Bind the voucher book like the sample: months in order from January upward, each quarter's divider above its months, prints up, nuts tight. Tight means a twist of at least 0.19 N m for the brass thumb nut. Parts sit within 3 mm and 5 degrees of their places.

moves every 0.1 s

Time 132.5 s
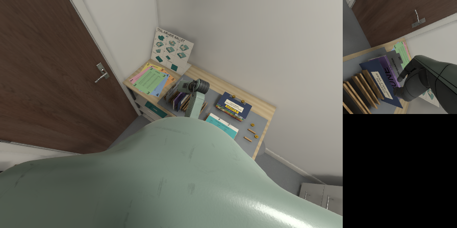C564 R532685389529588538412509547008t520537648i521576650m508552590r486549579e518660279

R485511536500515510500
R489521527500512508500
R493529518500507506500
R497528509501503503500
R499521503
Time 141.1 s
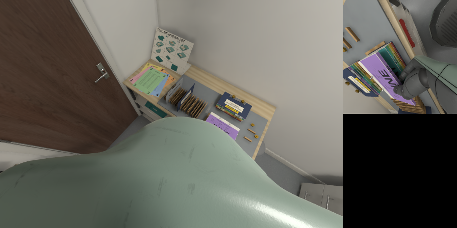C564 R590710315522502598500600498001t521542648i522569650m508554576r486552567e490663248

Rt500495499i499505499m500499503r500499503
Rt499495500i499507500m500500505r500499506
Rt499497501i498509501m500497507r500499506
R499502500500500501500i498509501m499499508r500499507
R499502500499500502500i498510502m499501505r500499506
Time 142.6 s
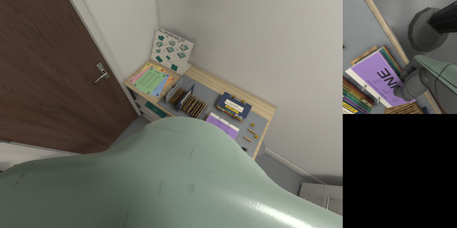C564 R590710315518538591475591467010t520537649i520579650m508553589r486548579e500664249

R499499499491500508500i499501501
R498499498491500507500
R496499496492500507500i499500500
R487498490495500505500
R477494486498502504500i500499500
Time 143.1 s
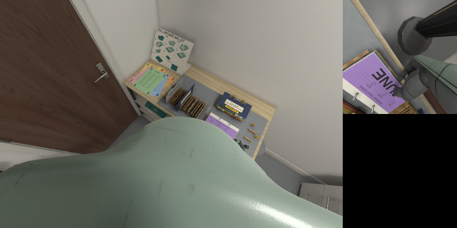C564 R585710312513552585464582455010t520537649i520579651m508552589r486548579e505664250

R467486498499508506500i500497500
R461480514498512509500
R461479526498514511500i501497499
R464481533499514511500
R467481537499514511500
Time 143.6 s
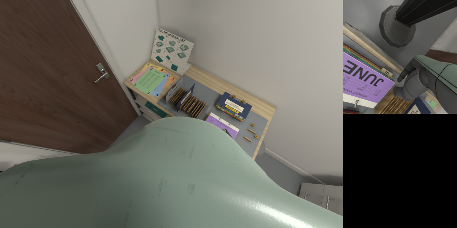C564 R566700322524558578441572464008t520537649i521575650m508552589r486548579e497663245

R468481539499514512500
R469482541500514512500
R470483542500515512500
R471482543499515512500
R471482544499514512500
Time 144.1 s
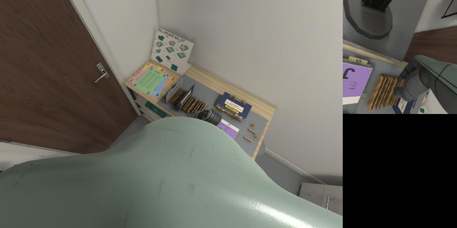C564 R549691344532567567419556483008t520537649i521575650m508552589r486548579e505664249

R471484544500514512500
R472485544500514512500
R472485544500514512500
R473485544500515512500
R474486545499515512500
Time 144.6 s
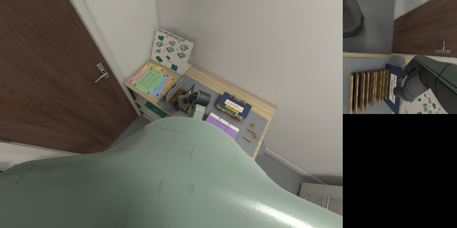C564 R534683367535575556408538507008t520537649i521575650m508552589r486548579e513663263

R474487545499514512500
R474488545500514512500
R474488544500515512500
R474489544499515512500
R475491544499515512500
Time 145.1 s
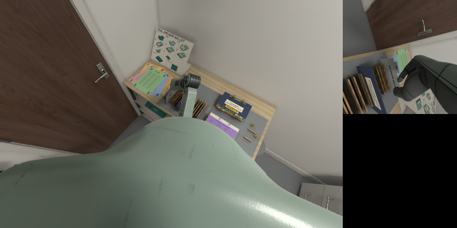C564 R520678390532584543407518533008t520537649i521575650m508552589r486548579e515659282

R478497543500515511500
R481504541500515511500
R486517537500515511500
R492529532500514510500
R497536521500510508500
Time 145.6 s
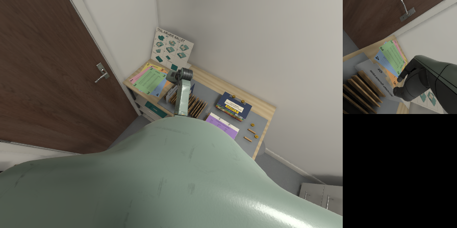C564 R512687409526591532418503557008t520537649i521575650m508552589r486548579e514654294

R500538511500506505500
R501532504
R500523501
R500512500
hold
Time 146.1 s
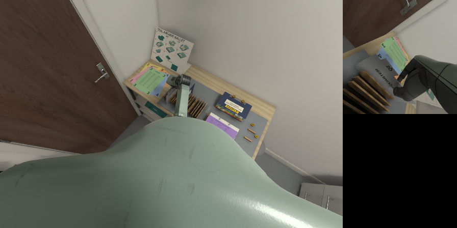C564 R512699411524592531420501560008t520537649i521575650m508552589r486548579e513655294

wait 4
R501500500
hold
hold
hold
Rt500503500i500497500
Rt500504500i500496500
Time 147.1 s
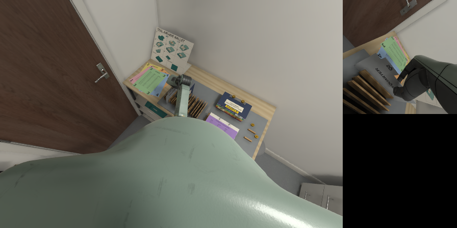C564 R512699411524592532420500560006t520538649i521573650m508552589r486548579e514655293

Rt500504500i500496500
Rt499504500i500496500
Rt499504500i500496500
Rt500504500i501496500
Rt500504500i500495500
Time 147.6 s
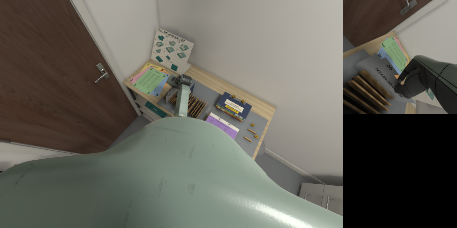C564 R512699411524592532420500560000t519545649i522567650m508552589r486548579e514655294

Rt500504500i500495500
Rt500504500i500495500
Rt500501500i500498500
Rt501513496i502487495m500500498r500501499
Rt503525489i505475488m500500496r500500496
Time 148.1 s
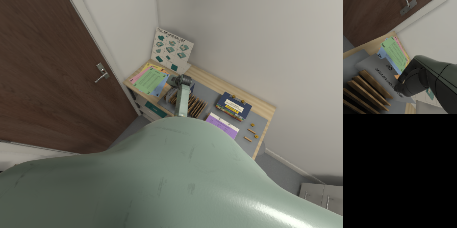C564 R512699411524592532420500560000t519546649i522562650m508552588r486549579e514655294

Rt504534483i506470483
Rm500500496r500500496
R500492500t504533485i507467483m500500496r500500497
R500478499m500500496r500501497
R500463500m500500496r500501497
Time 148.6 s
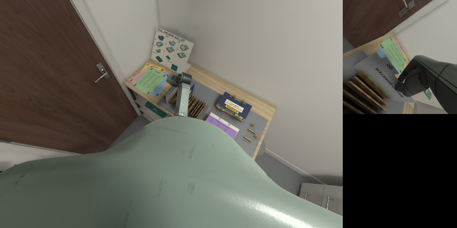C564 R512693410524592532420500560000t520549648i522563650m508553581r486549573e514655294

R500453500
R500448500i507466483m500500496r500501497
R500447500
R501448499500500499500m500501497r500501497
R504448497500499498500
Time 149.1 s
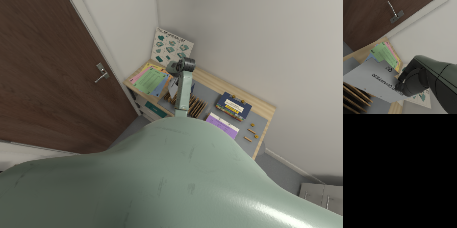C564 R513665410525591533420501560000t518549648i522563650m508553576r486550568e515651301

R510459488500496495500
R518476476501491490500
R524492468502488487500
R526501465502488487500
R526507466502489486500
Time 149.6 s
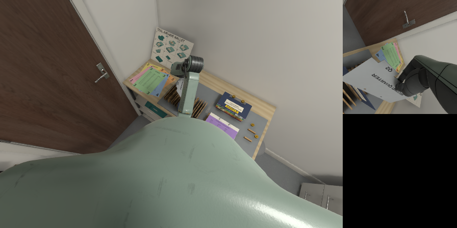C564 R524656396536583542412515545000t518549648i522563650m508554576r486551568e517653297

R526512466502489486500
R526514466502488486500t507532485r500501499
R526516466502488486500
R526518466502488486500
R526519466503489485500
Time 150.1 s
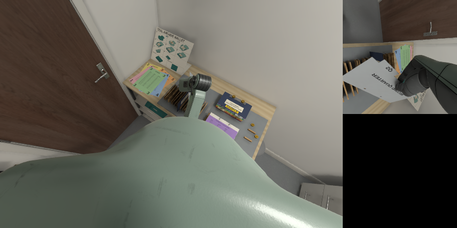C564 R539664378545570556411537526000t518549648i522563650m508554576r486552567e517660279

R526519466503489485500
R525519466503489486500
R526520467503489486500
R526521467502489485500
R526521467503489485500
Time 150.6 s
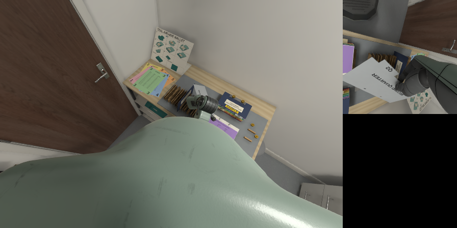C564 R553674360548553570420559510000t518549648i522563650m508554576r486552567e511664258

R526521466503489486500
R526521466503490486500
R526521467503490485500
R526522467503489485500
R526523467503489486500
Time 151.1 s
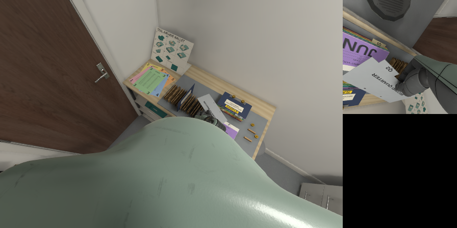C564 R568685342543535583437578499000t518549648i522563650m508554576r486552567e499664243

R526523467503490486500t508532485
R526523468503490486500
R526523469503490486500
R526523469503490486500
R525522470502491487500
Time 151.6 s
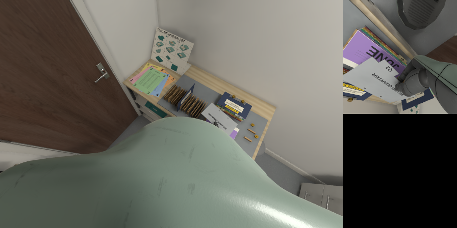C564 R580695326533521592458590495000t519549648i522563650m508554576r486552567e492663244

R523520473502492489500
R519516478502493491500
R514512484501495493500
R510508490500497495500
R506505494500499497500
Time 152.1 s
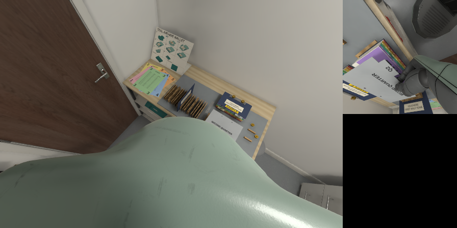C564 R589703315524513596474596494000t519549648i522563650m508554576r486552567e495663249

hold
hold
R500500500
hold
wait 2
R500502500500499500500
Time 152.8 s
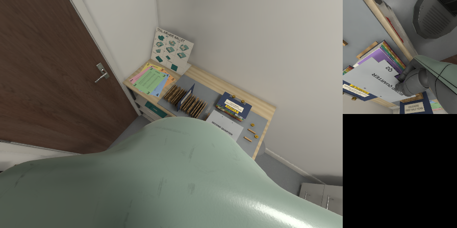C564 R590704315524513596474596494000t519549648i522563650m508554576r486552567e495663249

R500504500t509532485
R500507501499499501500
R500508501
R500507501500500501500
R500506500500500501500
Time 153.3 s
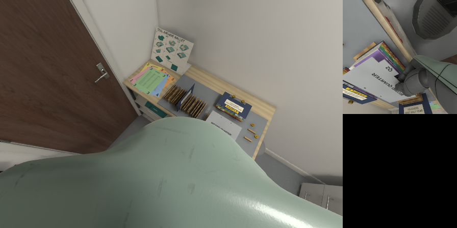C564 R589708315522514596473596493000t519549648i522563650m508554576r486552567e496664249

R500505500
R500506500
R500506500
R500504500499500501500
R501498500495500504500
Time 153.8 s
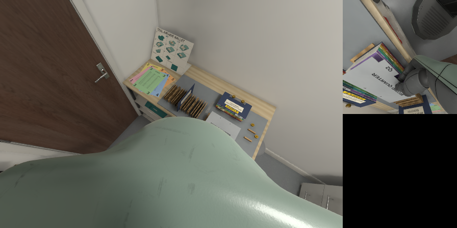C564 R589710315522516596471595491000t519549648i522563650m508554576r486552567e497664249

R501493501491500506500
R502491502490500507500
R502491502491500507500
R501494502494500505500
R500498501
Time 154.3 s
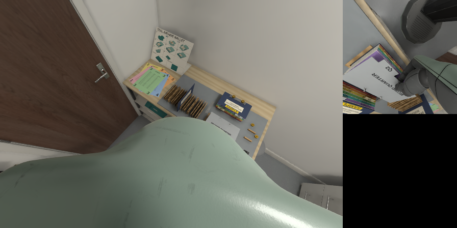C564 R590707316520532593461589477000t519549648i522563650m508554576r486552567e503664250

hold
hold
hold
hold
Rt505516494i503482493
Rt500499500i500499500
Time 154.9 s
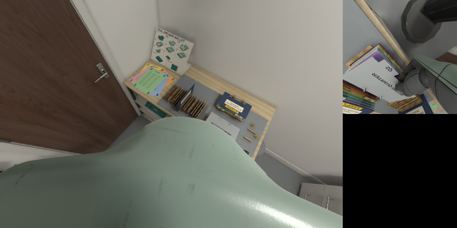C564 R590707316520532593461589477000t519549648i522563651m508554576r486552567e504664250

R500501500i500501500
hold
R500500500t501500500
Ri500500499
Rt501495500i500505499m500500501r500500501
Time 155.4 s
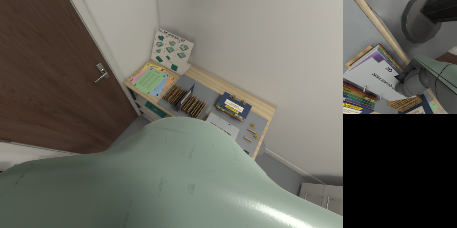C564 R590707316520532593461589477000t519546649i522565650m508554576r486552567e504664250

Rt501491500i499510499m500499506r500498506
Rt501489500i499512499m500499505r501497508
Rt500494500i499507500m500499509r500497508
Rt500498500i499502500r500499506
Ri500499501m500500506r500500504
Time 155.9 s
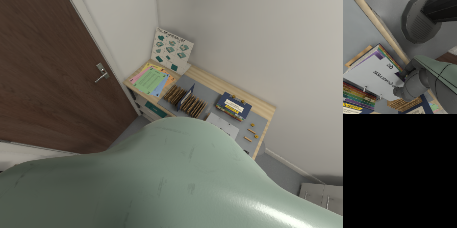C564 R590707316520532593461589477009t519537648i521577650m508552586r486548577e504664250

R500499500499499500500r500500503
R500499500497499500500m500500503
R500499501495498499500r500500501
R500499501492497499500
R500499500489497499500
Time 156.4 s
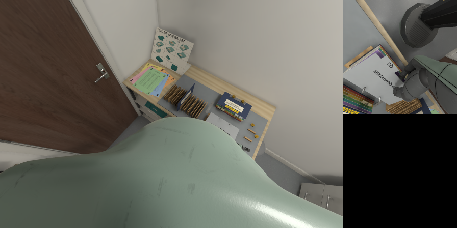C564 R590707316516541590463587467008t519537648i521576650m508552590r487548580e505664250

R500500500488497498500
R497500495491497499500
R490501487494498500500
R481497486496502502500
R472488494498507505500
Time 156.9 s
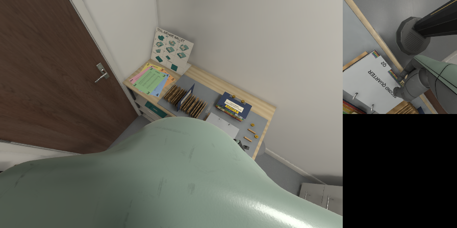C564 R584707311516553583462581456008t519537648i521576650m508552590r487548580e504664250

R469483505499511509500
R472483515499514511500
R476484524499515511500
R478486529499515512500
R480487531500514512500
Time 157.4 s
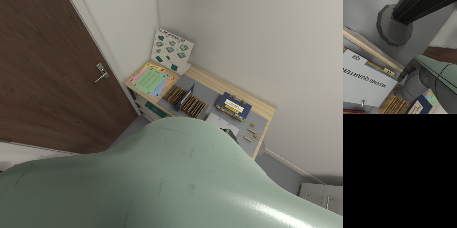C564 R570698321527559576436570468008t519537648i521576650m508552590r487548580e500664247

R481487532500514512500
R482488533500515512500
R482488534499515512500
R483488535499514512500
R483489535500514512500
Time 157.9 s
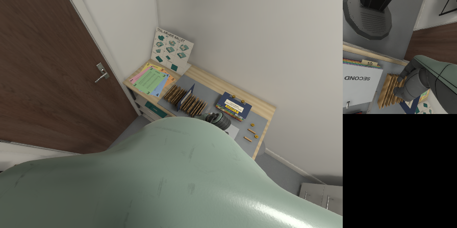C564 R560692339534568565417554487008t519537648i521576650m508552590r487548580e507664251

R483489536500515512500
R483489536500515512500
R484489536500515512500
R484490536500515512500
R484491537500515512500
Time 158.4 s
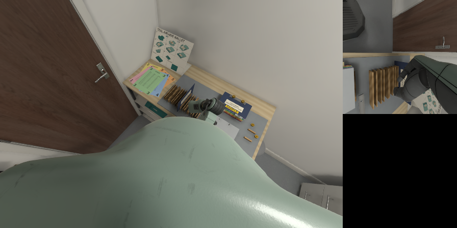C564 R551687358536576554407534513008t519537648i521576650m508552590r487548580e514664260

R485492537500514512500
R485492537500514511500
R485493537499515511500
R485495536499515512500
R485497537500515512500
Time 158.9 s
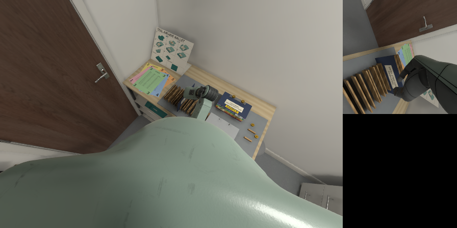C564 R543684377532585542409515539008t519537648i521576650m508552590r487548580e518661273

R485500537500515512500
R485505536500515512500
R488514531500513510500
R492524523501510507500
R495529514501506504500
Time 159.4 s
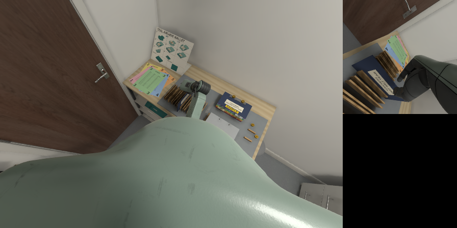C564 R536692392526591533420501559008t519537648i521576650m508552590r487548580e519659281

R498525506
R500516501
R501508499
hold
R500500500
hold
Rt500503500i500496500
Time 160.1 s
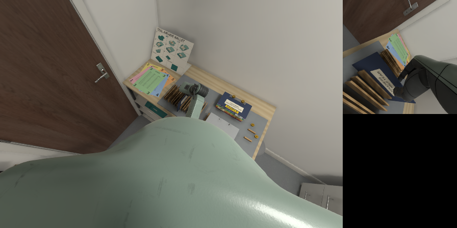C564 R536698393526591534420500560008t519537648i521576650m508552590r487548580e518659280

Rt500504500i500494500
Rt500504500i500494500
Rt500504500i501494500
Rt500504500i501494500
Rt500504500i501494500
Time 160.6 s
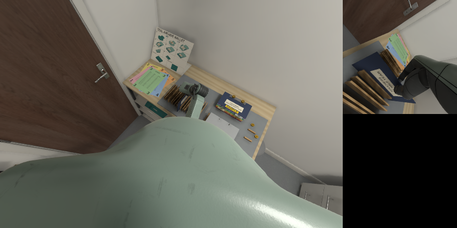C564 R536698393526591534420500560000t520543649i522567651m508552590r487548580e518659280

Rt500504500i501495499
Rt500504500
R500492500t500505499i501493498
R500478500t502517494i503481493m500500497r500501497
R501464500t503528487i505469485m500499496r500500496
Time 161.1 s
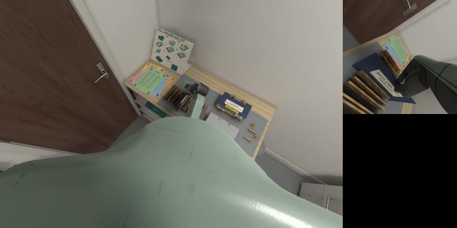C564 R536694393526590534420500560000t520546649i523563650m508552589r487549579e519659280

R502454498500499499500t504532485i506467483
R505458490500496495500i506466483m500500496r500500497
R511471480501492490500m500500496r500500497
R514484474502490487500m500500496r500500497
R516492471502489486500m500500496r500501497
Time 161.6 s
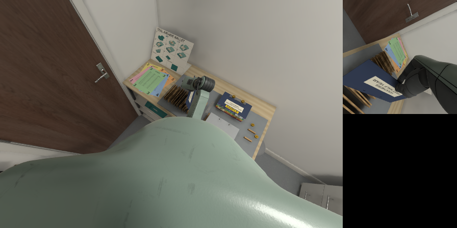C564 R540675386534586539415510552000t518547648i523561650m508551582r487549573e520659280

R516498471501488485500t506532485m500500496r500501497
R516501471501488485500
R517503472502489486500t507532485m500501497r500501497
R517504471502489486500
R517506471502489485500
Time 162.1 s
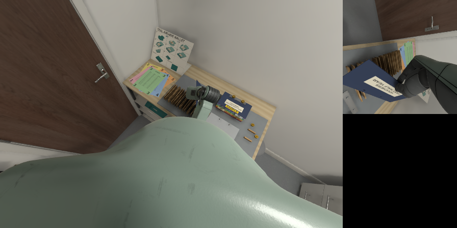C564 R550675370545573552411531533000t518547648i523561650m508552577r487550569e517662268

R517507471502489485500i506468483m500502498r500501499
R517508471502489485500
R517509472502489486500
R517510472503489486500
R518510471503489486500
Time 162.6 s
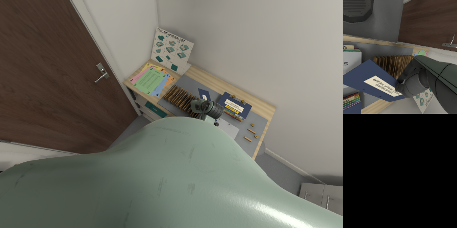C564 R560679355550557566417554517000t518547648i523561650m508554575r487551568e509664254

R518511471502489485500
R518512472502489485500
R518514473503489486500
R518515473503489486500
R519516473503489486500
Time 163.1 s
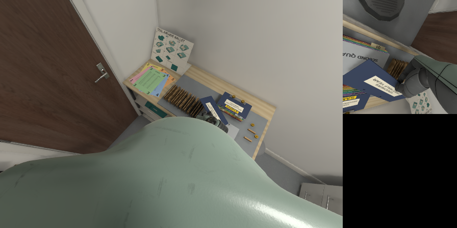C564 R570685340546539579432573503000t518547648i523561650m508554575r487551568e499664244

R520517473503489486500t508532485
R520517473503488486500
R520518473503488486500
R520519474503489486500
R520519475502489487500
